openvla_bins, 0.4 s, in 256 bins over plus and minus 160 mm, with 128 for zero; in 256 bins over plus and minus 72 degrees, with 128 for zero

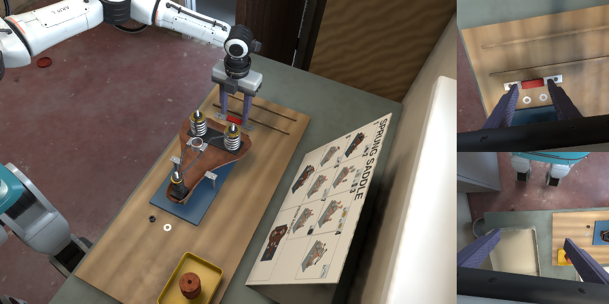R -395 143 479, -2 58 81, 61 -64 47, 128. L 19 -116 1085, -2 58 81, 89 38 -25, 58. Base. Camera 870, 2 -58 -81

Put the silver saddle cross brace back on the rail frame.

128 128 128 128 128 128 255 128 138 143 128 127 127 116 128 128 128
